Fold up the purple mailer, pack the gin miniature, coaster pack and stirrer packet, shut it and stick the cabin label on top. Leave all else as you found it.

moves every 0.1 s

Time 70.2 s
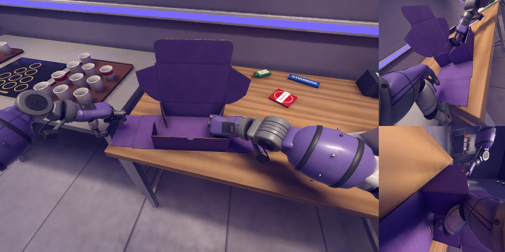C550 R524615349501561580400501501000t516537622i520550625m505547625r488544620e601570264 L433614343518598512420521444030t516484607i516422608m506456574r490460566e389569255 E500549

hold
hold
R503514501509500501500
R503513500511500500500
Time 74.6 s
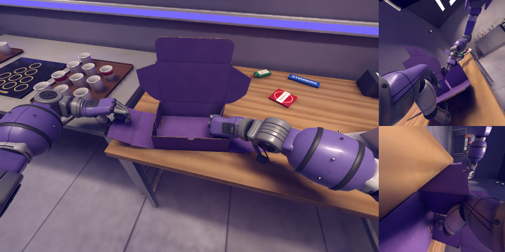C550 R524614349502559581400501501000t517537622i520550625m505547625r488545620e601571263 L445608345560580506420560493019t516483607i518442608m506456574r490460566e407574274 E500549

L504494501499503503500i501505500
L504494501500503504500i500505500
L505495501500503505500i500505500
L505495500500503506500t500497500i500502499m500500499r500500499
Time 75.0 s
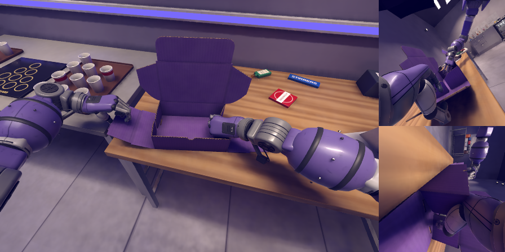C550 R524614349502559581400501501000t517537622i520550625m505547625r488545620e602571263 L446606345555583503417555496017t516483607i519447608m506457574r490460566e407573275 E500549

L506495500499503506500t501490498i502507495m500500497r500500497e496493503
L507495501499504507500t502482495i503512489
L508494501500504507500t502479493i503515487m500500497r500500497
L509494500500504507500i502510493m500500497r500500497
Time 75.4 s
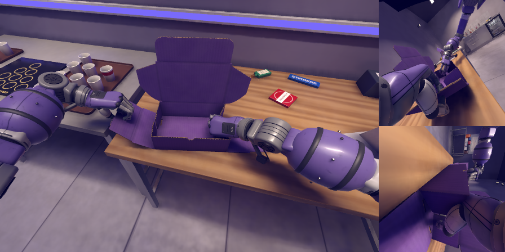C550 R524614349502558581400501501000t517537622i520550625m505547625r488545620e601571262 L449604344547588500412547501000t517470605i521455601m506457571r490460563e406570276 E500549

L508495500500503507500t502481492i503514493m500500497
L506497501t502482491i503516491m500500497r500500497
Lt502482490m500500497
Lt502482488i504517487m500500497r500500497
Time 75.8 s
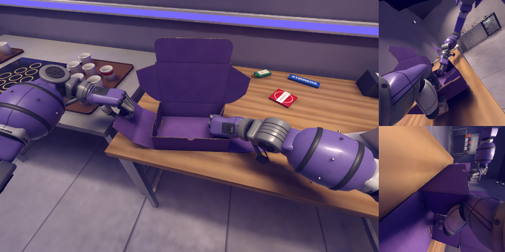C550 R524614349502558581400501501000t517537622i520550625m505547625r488545620e602571263 L450602344542591499409542503000t517468608i520454605m507456567r490459561e406569277 E500549

Lt502482487i504517486m500500497r500499497
L505502501500500502500
L513498500500500509500t502482486i504517485m500499497
L522493499500500516500r500499498
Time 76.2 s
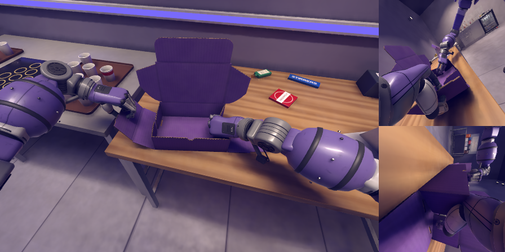C550 R524614349502558581400502501000t517537622i520550625m505547625r488545620e602571263 L451600344535594500406535503000t517468608i520455605m507456564r490457559e406568277 E500549

L530490498500499521500
L534492498500499523500
L536495498499499523500
L538499498499500523500i504516487
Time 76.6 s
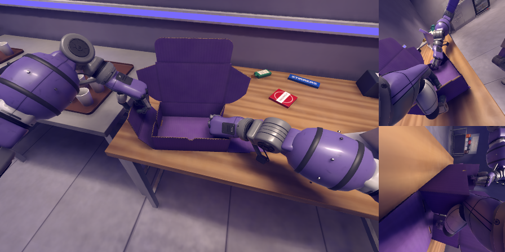C549 R524614349502558581400502501000t517537622i520550625m505547625r488545620e602571263 L461594344503600501400503503000t517468608i520455604m507455563r490455558e407563282 E500549

L540503498499500523500
L540507497500499522500
L538512498500499519500
L533514498499499516500
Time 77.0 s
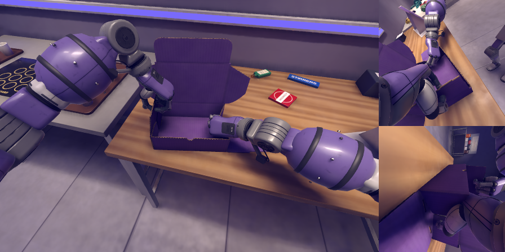C549 R524614349502559581400502501000t517537622i520550625m505547625r488545620e601571263 L474593343473596502404472503000t517469608i520455605m507455563r490455558e418558291 E500549

L523513498499499510500
hold
Lt503479483m500500498r500501499
L506510499
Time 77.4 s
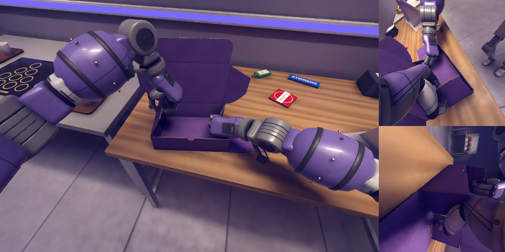C549 R525614349502558581400502501000t517537622i520550625m505547625r488545620e602571263 L477593343465594502406465503000t517470610i520457606m506453565r489455557e424556294 E500549

Li504514485m500501498r500501499
hold
Lt502479483i503512488m500501498
Lt501485493i501504497m500502503r500501501
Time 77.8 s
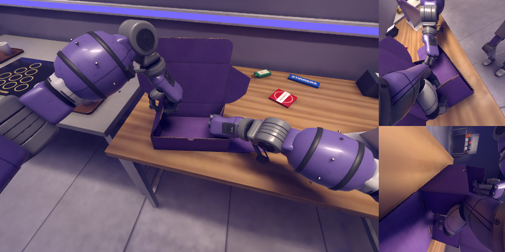C549 R524614349502558581400502501000t517537622i520550625m505547625r488545620e602571263 L478593343465594502406465503001t517470610i520457606m506452566r489456556e424556294 E500549

Lt500504508i496475512m499498522r500504513
Lt499532513i496437511m497470546r498488545
Lt498560499i499424503m497432543r497441556
Lt498557490i501444493m497426523r495415536
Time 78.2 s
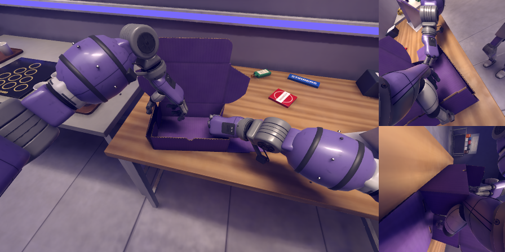C550 R524614349502559581400502501000t517537622i520550625m505547625r488545620e601571263 L479595342467594501406467503096t516514621i517391617m503409616r487428613e424557294 E500549

Lt501534486i505475491m500449500r499430507
Lt498515487i504487493m501480495r502467492
Lt498507491i503492495m501489495r502487494
L498500501500500499500t499501497i501499501m501499502r501497500
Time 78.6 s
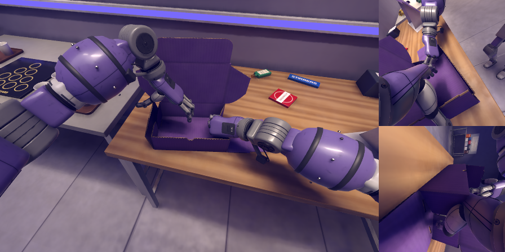C550 R524614349502559581400501501000t517537622i520550625m505547625r488545620e601571263 L479595342468595501405468503096t514537605i521371608m504372610r488374607e424557293 E500549

L490492502499500492500t501500500i500509508m500507507r500505506
L480482502499500485500i500512510m500512510r500511509e474498489
L474477503499500481500i500514509m500512508r500512509
L473476503500500480500i500514509m500512508r500513508
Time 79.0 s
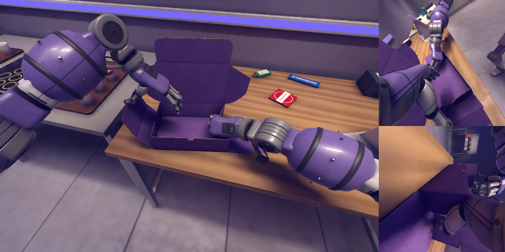C550 R524614349502558581400501501000t517537622i520550625m505547625r488545620e602571263 L471588343488599501401488503096t516537606i521385619m504385620r488385617e415557290 E500549

L474479503499500480500i500513507m500512506r500513506
L471483503499500480500i500513505m500512504r500513503
L467491503499500481500i500513503m500512502r500512501
L462499503499500482500t499496503i500501500m500500501r500504500
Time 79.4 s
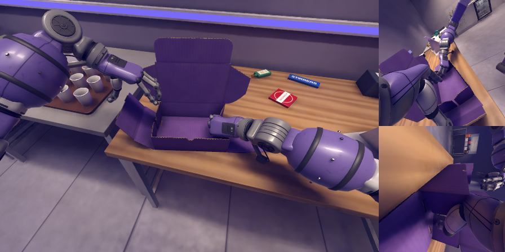C550 R524614349502559581400501501000t517537622i520550625m505547625r488545620e601571263 L459582343516599500401516503096t516537606i521405627m504400625r488401621e406559283 E500549

L461505503499500483500t500487510i500503501m500501501r500501500
L459507503499500485500t500496505i500495498m500504500r500502500
L460507502499500489500t500493505m500503499
L460509503499499493500t500493504i500496498m500503499
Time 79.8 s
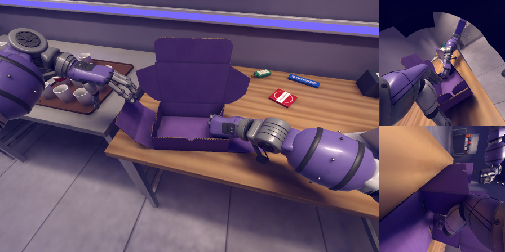C550 R524614349502559581400501501000t517537622i520550625m505547625r488545620e601571263 L443584344535594499406535503096t515529614i521404627m504401625r488403621e402561278 E500549

L463512502499498497500t500489506m500502499
L465515501500496499500i500496498m500503500
L467520498500491500500
L471523496500486500500i500491498e481507475
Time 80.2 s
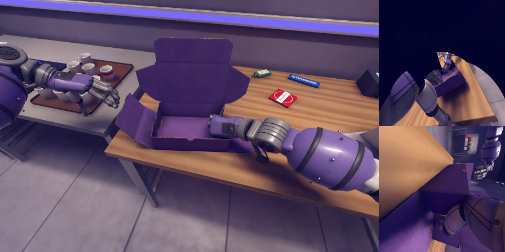C550 R524614349502559581400501501000t517537622i520550625m505547625r488545620e601571262 L429591344538593502408538494096t516519619i521405627m504404625r488403621e399561275 E500549

L485515497500490500500
Lt500499501
hold
Lt500498501
hold
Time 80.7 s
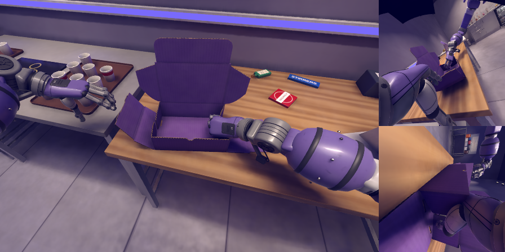C550 R524614349502558581400501501000t517537622i520550625m505547625r488545620e601571263 L427593343537593505408538488096t515517620i521398625m504404625r488403621e395563270 E500549

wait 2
L501501501
Li500501500m500501500
Lt500494501i500510502m500506500
Lt500511493i500498499m500499500
Lt500508497i501497499m500498500
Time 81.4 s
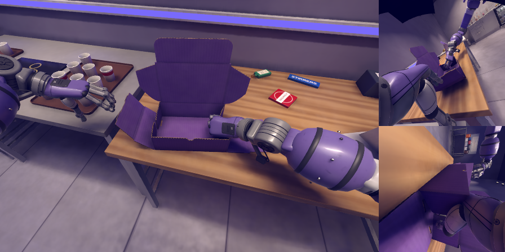C550 R524614349502558581400501501000t517537622i520550625m505547625r488545620e601571263 L427593343537593505408538489093t516515620i520408628m504407625r488403621e395563270 E500549

Lt500501501
Lt499493505
Lt500491504
Lt500491504i500496498
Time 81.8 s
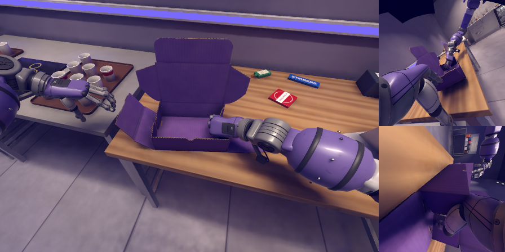C550 R524614349502558581400501501000t517537622i520550625m505547625r488545620e601571263 L427593343537593505408538488096t515515622i521405627m504404625r488403621e395563270 E500549

Lt500488503i500493498
Lt500488503i500499500m500504500
Lt500498501i500493498m501500500
Lt500498500i500498499m500499500
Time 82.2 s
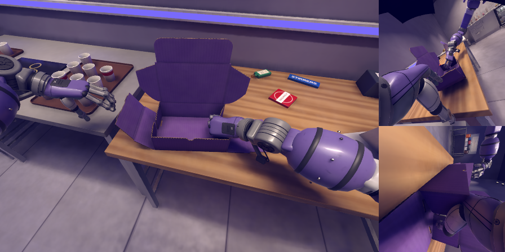C550 R524614349502558581400501501000t517537622i520550625m505547625r488545620e601571263 L427593343537593505408538489085t515504625i521403627m504406625r488403621e395563270 E500549

Lt500499499m500498500
Li500499499
hold
L501501501t500499500i500497498m500501500r500501500
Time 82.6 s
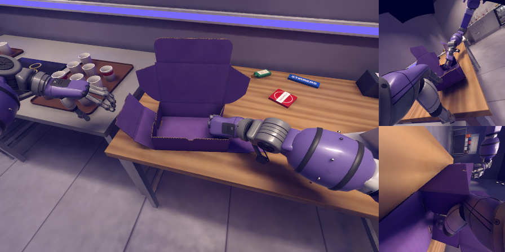C550 R524614349502558581400501501000t517537622i520550625m505547625r488545620e601571263 L427593343537593505408538488083t515502624i521405627m504404625r488403621e395563270 E500549

L509511503500505495500t500493500m500507500r500507500
L519525506500512488500t500488500i500491498m500512500r500512500
L529524506500513485500t500493500i500492498m500503500r500501500
L534512504500508486500t500487500i500503500m500503500r500500501
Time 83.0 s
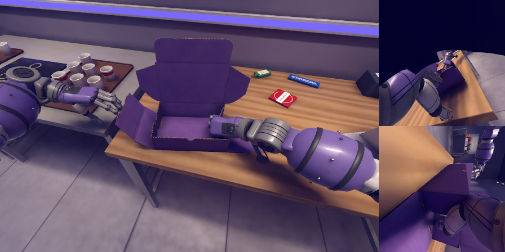C550 R524614349502559581400501501000t517537622i520550625m505547625r488545620e601571262 L434600344550587500413550500072t515493624i521401626m504413625r488412621e404565278 E500549

L535498503500503489500t500498500i500499499m500503500r500504500
L537491504500501491500t500498500i500504499r500505500
L538489505500500492500i500506499m500504500r500504500
L538490505500500494500i500509499r500503500
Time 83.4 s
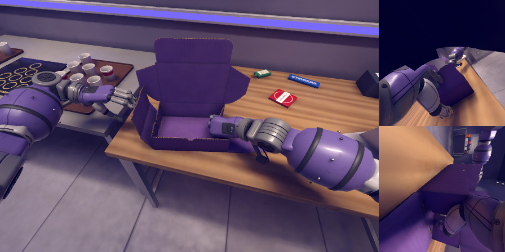C550 R524614349502558581400501501000t517537622i520550625m505547625r488545620e601571263 L449597345562579499421562502064t515490624i521406626m504416625r488414622e410569279 E500549

L536494505i500510500
L536495506t500487499i500503500m500504499e508505503
L534498507t501473496i500510501m500508499e509503504
L531500508500500501500t500502500i500499500m500499500e510502505
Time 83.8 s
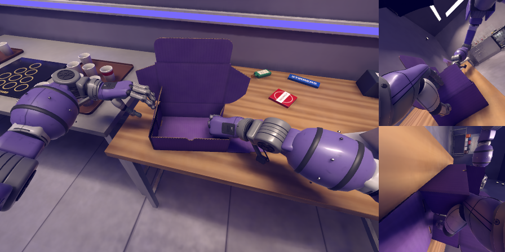C550 R524614349502559581400501501000t517537622i520550625m505547625r488545620e601571263 L463594347563577498423563502046t515479624i521416626m504420625r488416622e413572280 E500549

L527504507500500502500i500501500
L523508507500500503500i500497499
L518511506500499504500i500498499
L513515506500499504500
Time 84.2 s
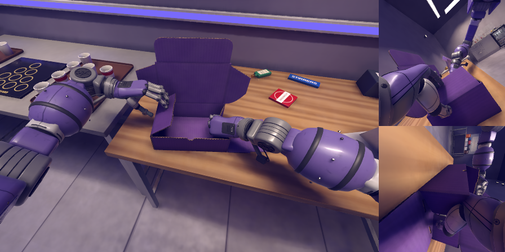C550 R524614349502558581400501501000t517537622i520550625m505547625r488545620e601571263 L473596350561580498420561502057t515489624i521418625m504417625r488416622e418572283 E500549

L508519504
L505521503500500500500
L502517502500500499500
Lt500499500m499502500
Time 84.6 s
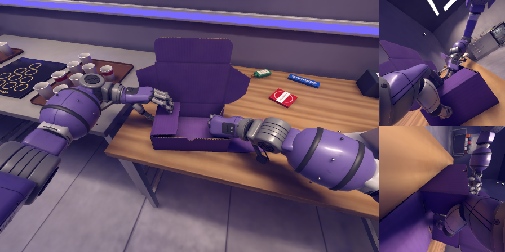C550 R524614349502558581400501501000t517537622i520550625m505547625r488545620e601571263 L475603350560580499420560502060t515491624i521416625m504415625r488416622e421573284 E500549

hold
Li500501500m499503500
Li500502500m500501500r500501500
L501504501499500504500t500499500i500506500r500505500
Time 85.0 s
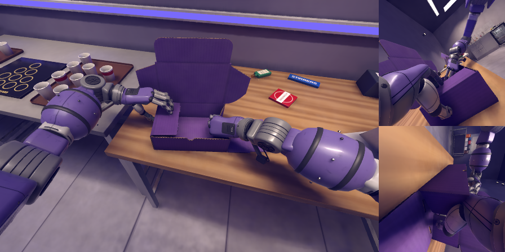C550 R524614349502558581400501501000t517537622i520550625m505547625r488545620e601571263 L475603350560580499420560502060t515491624i521417625m504415625r488417622e422573284 E500549

L502507502500501510500t500498500i500502500
L502508502500502514500t500491500i500504500m500503500
L501507501500501514500i500504500r500502500
L501506501500500513500i500505501r500502500
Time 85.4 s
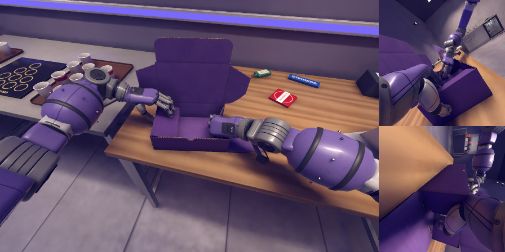C550 R524614349502559581400501501000t517537622i520550625m505547625r488545620e601571263 L474606350544590498411544504052t515485624i521419625m504417625r488421622e421572285 E500549

L501506501501500513500t500494500i500506500m500503500r500503500
L501506501502500513500i500506500m500503500r500504500
L500506500504500513500t500495500i500506500m500504500
L499507500506500512500i500506500m500503500r500504500
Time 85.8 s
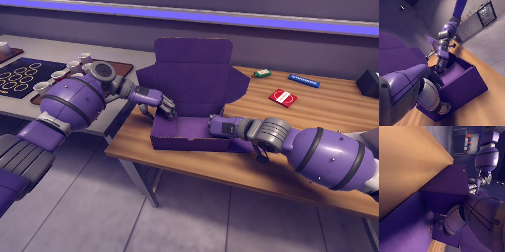C550 R524614349502559581400501501000t517537622i520550625m505547625r488545620e601571263 L474608350528596502404528505043t515480624i521424625m504421625r488425622e419570285 E500549

L499507500508499511500t500495499i500506499m500504499
L498508499511499511500t500496499i500506499m500504499r500504500e485501490
L498507498514499510500t500495499i500504500r500503500e481502487
L497507498516498509500m500502500r500503500
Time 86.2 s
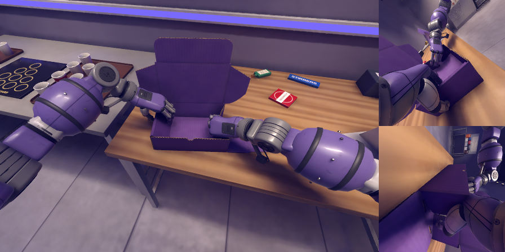C550 R524614349502558581400501501000t517537622i520550625m505547625r488545620e601571263 L473610350514597519401513507034t515475623i521428625m504425624r488430622e414571281 E500549

L497507498518497508500t500497500i500503500m500502501
L498507498518497508500t500498500i500504500m500502501r500502500
L498507498517498507500t500497499i500505499m500503500r500502500
L499506499515498505500t500495499i500506499m500503499r500503500
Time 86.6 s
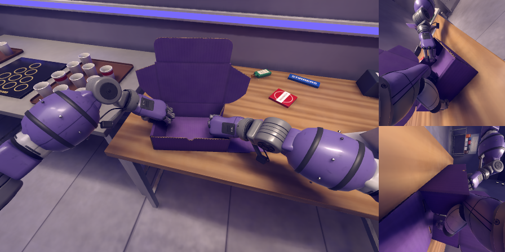C550 R524614349502559581400501501000t517537622i520550625m505547625r488545620e601571263 L472612350503591542400501505028t515472623i521430625m504428625r488432622e407573274 E500549

Lt500494499i500506499m500503499
Lt500494499i500506499m500503499
L498502502t500495499i500507499r500501500
R500501501500500500500 L500501501t500493499i500508499m500503500r500502500
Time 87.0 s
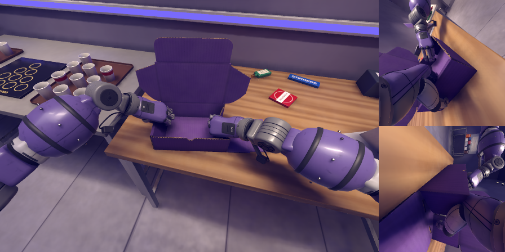C550 R524614349502559581400502501000t517537622i520550625m505547625r488545620e601571263 L472612350502589546400500504023t515469623i521431625m504431624r488434622e405574272 E500549

Lt501492498i499509498
Lt501491498i499510498m500503500
Lt501487496i500510498m500503499r500502500
Lt501486496
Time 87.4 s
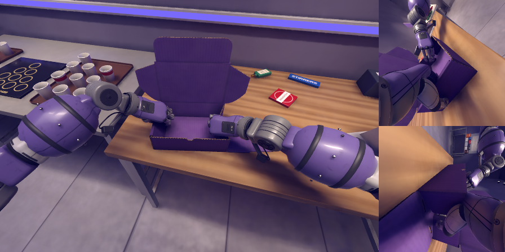C550 R524614349502560580400502502000t517537622i520550625m505547625r488545620e601570263 L472612350502589546400500504021t515469623i521432625m504434624r488436622e405574272 E500549

Lt502485496i500512498m500503500
R501505501505500501500t503529486i499480489m500490494 L499502500504500500500t502484495i499512497m500503500
R502512501510499502500t503529485 L497505500513500499500t502482494i499514496m500504499r500501500
R503516500512499501500i499479488m500489493 L495505500516500499500t502481494i500515496m500505499r500502500
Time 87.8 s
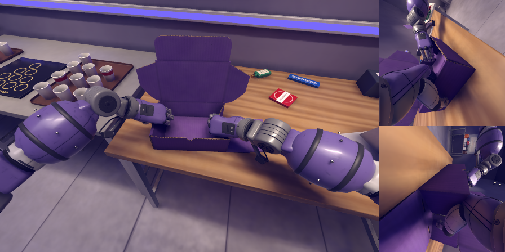C549 R524613350501556583400499501000t517538622i520550625m504547625r488545620e601572262 L472612350503583556400501504020t515468623i521433625m504434624r488437622e403575269 E500549

R504518499509499500500t503529485i499479489 Lt502480493i500515496
L497503502503500501500
L497503503t502480493i499518495m501506498r500504498
Lt502479492i499519495r500505498
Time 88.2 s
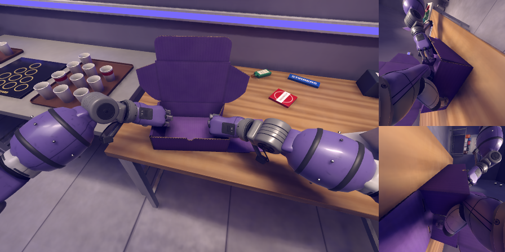C549 R524613349501557582400501501000t517538621i520550625m505547625r488545620e601571262 L471612350504580560400501505019t515467623i521432625m504434625r488438621e402576266 E500549

Lt502478491i499519494m501507497
Lt502477490i499520494r500503499
Lt503476490m500508497
Lt503475489i499521493
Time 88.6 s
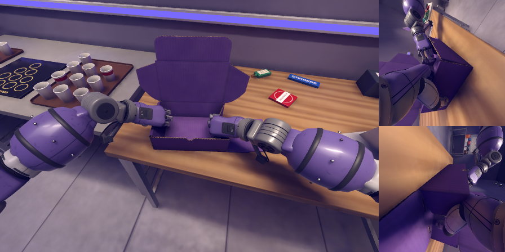C549 R524613349501557582400501501000t517538621i520550625m505547625r488545620e601571263 L471612350504580560400501505018t515467623i521433625m504435625r487438621e402576266 E500549

hold
Lt503473488i500522493m500508497
hold
Lt503471487i500523492m500509496r501504499
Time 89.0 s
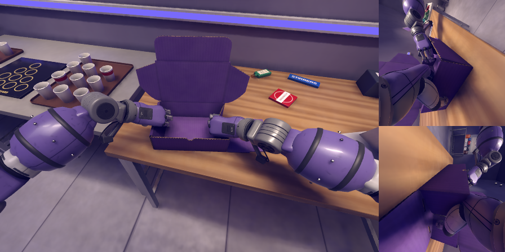C549 R524613349501557582400501501000t517538621i520550625m505547625r488545620e601571263 L471612350504580560400501505018t516466623i522433625m504435625r487438621e402576266 E500549

hold
Lt503470485i498524491
Lt503469484r500504499
Lt504467483i499524491m501510496r500504499
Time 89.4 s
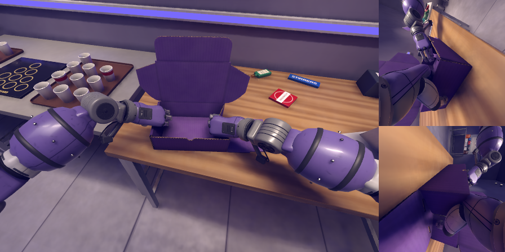C550 R524614349501557582400501501000t517538621i520550625m505547625r488545620e602571262 L471612350503580560400500504011t515463622i520438624m504438623r488440621e402576266 E500549

hold
Lt504470485i500520493m501508498r500504499
Lt504472486r500505498
hold
Lt504471485
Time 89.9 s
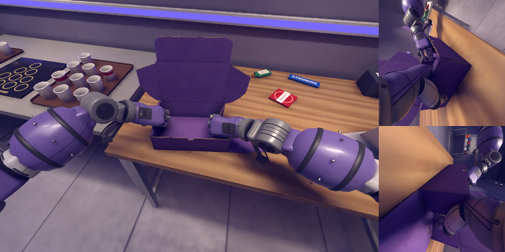C550 R524614349501557582400501501000t517538621i520550625m505547625r488545620e602571262 L470612350503580560400500504004t516461622i523443624m505442623r487441621e402576266 E500549

Lm500506497
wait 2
L501505501503500500500t503474487i497515494m500505498r501504499
L500508500506501500500t502481492i497510496m500503499r501503499
L500511500506501500500t502486495i497507498m500501500r501502500
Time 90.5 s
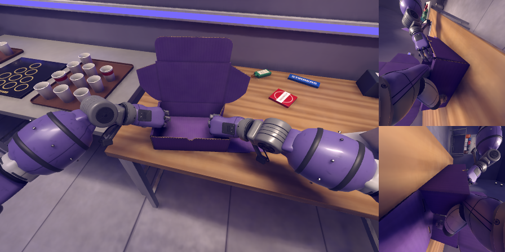C549 R524614349502557582400501501000t517538621i520550625m505547625r488545620e602571263 L470613350503576564400500505004t515461622i521442624m505441623r488441621e401577265 E500549

L500513501504500500500t502490497i498505499m500501500
L500512501502500500500t503493498i500503499m499500500
Lt503495499i500503499r500502499
Lt504496499i500502499
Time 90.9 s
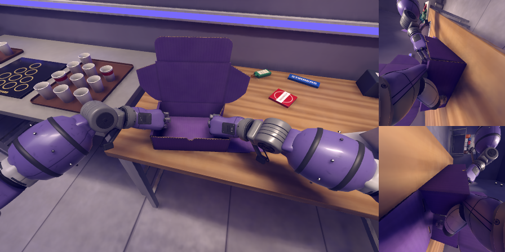C549 R524614349502557582400501501000t517538621i520550625m505547625r488545620e602571263 L470614350504574567400501505006t514462622i521442624m504441624r488441621e400578263 E500549

Li500501500r500501500
L500508501500500501500t503492498i500504499m501502499
L500512501t504484495i500508498m501504499r500502500
L500515501t504481492i500511496m501505498r500503499
